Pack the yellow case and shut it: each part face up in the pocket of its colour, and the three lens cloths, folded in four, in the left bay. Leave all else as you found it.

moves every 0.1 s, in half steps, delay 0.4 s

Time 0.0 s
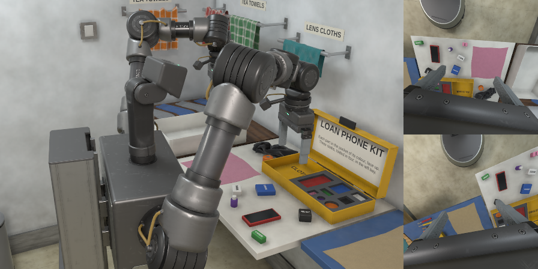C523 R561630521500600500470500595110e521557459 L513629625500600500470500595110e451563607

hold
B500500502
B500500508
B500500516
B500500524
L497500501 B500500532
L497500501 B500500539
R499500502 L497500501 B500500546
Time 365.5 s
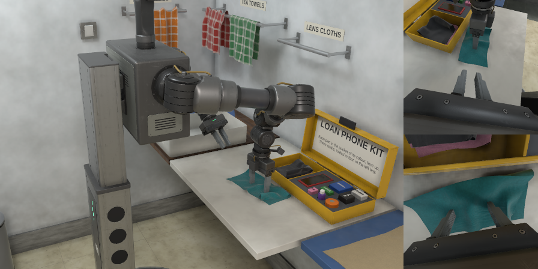C523 R555717628500600501558500418070e576613582 L524691666551570451422514438020e465624758

R500502500500500500490
R500502500502500501490
R500502500502500501490
R500502500500500500490
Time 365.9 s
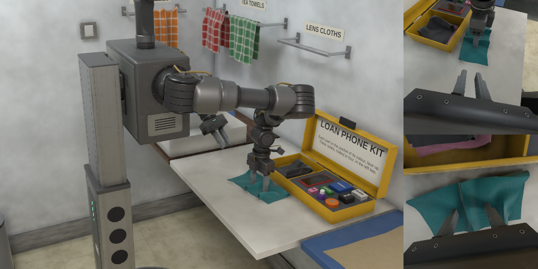C523 R555717628500600501558500418060e576613582 L524691666551570451422514438020e465624758

R500502500500500500490
R500502500499500502490
R500502500499500502490
R500502500500500500490
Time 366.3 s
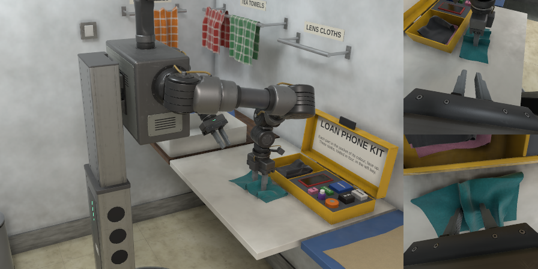C523 R555717628500600501558501418040e576613581 L524691666551570451422514438020e465624758

R500502500502500501490
R498502499502500501492
R498502499500500500494
R500502500500500500494
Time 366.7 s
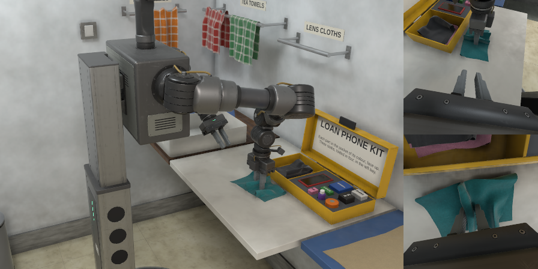C523 R555717628500600500558500418020e576613582 L524691666551570451422514438020e465624758

R500502500500500500494
hold
hold
hold
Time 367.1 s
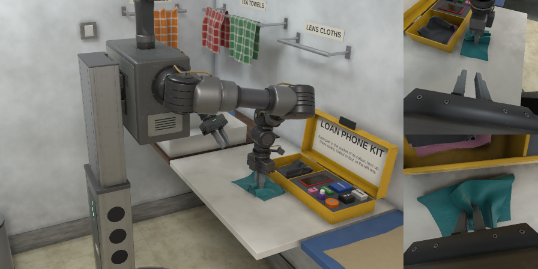C523 R555717628500600501558501418011e576613582 L524691666551570451422514438020e465624758

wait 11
R500498500
R500496500
R500496500
hold
hold
hold
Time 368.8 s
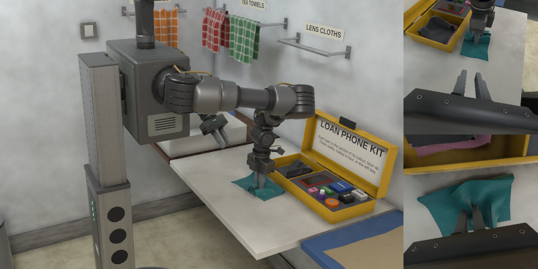C523 R555717628500600500558500418011e576613582 L524691666551570451422514438020e465624758

hold
R500500500500500500522
hold
hold
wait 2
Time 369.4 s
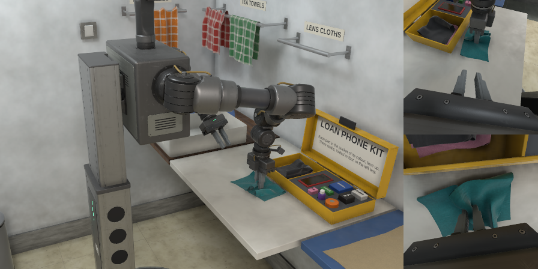C523 R555717628500600501558501418011e576613581 L524691666551570451422514438020e465624758

hold
R501498498
R506496494
R507494492
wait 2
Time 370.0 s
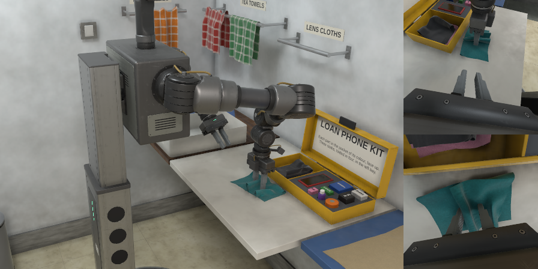C523 R555717628500600501557501418033e576613581 L524691666551570451422514438020e465624758

hold
hold
R498506499
R500512500
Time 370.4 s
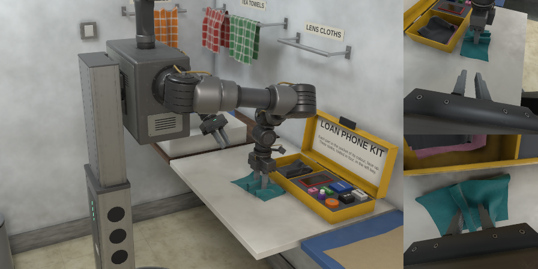C523 R556716627500600501557501418033e576612580 L524691666551570451422514438020e465624758

R500510500
hold
hold
hold
hold
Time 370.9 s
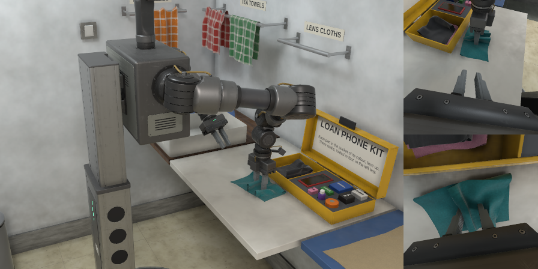C523 R556717627500600500558501418033e576613580 L524691666551570451422514438020e465624758

R501502498500500500490
R500502500500500500490
R500502500500500500490
R500502500502500501490
R500502500502500501490
R500502500500500500493
R500502500500500500493
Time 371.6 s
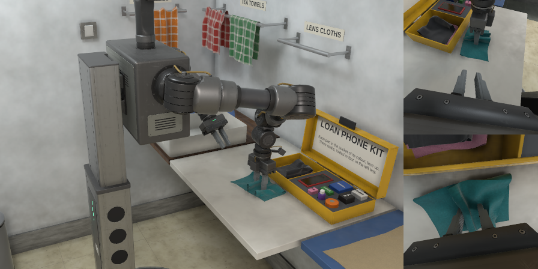C523 R556717627500600500558500418024e576613580 L524691666551570451422514438020e465624758

R501502498500500500494
R501502498500500500494
R501502498500500500495
hold
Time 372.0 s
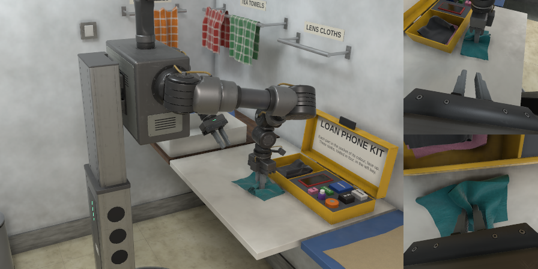C523 R556717627500600501558501418012e576613580 L524691666551570451422514438020e465624758

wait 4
R500500500
R500498500
R500496500
R500494500
R500492500
R500490500
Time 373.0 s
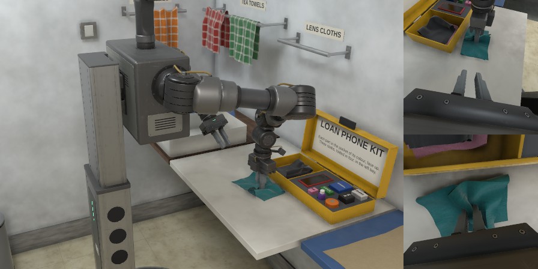C523 R556717627500600501558501418011e576613580 L524691666551570451422514438020e465624758

R500490500
R500492500
R498494499
R498492499
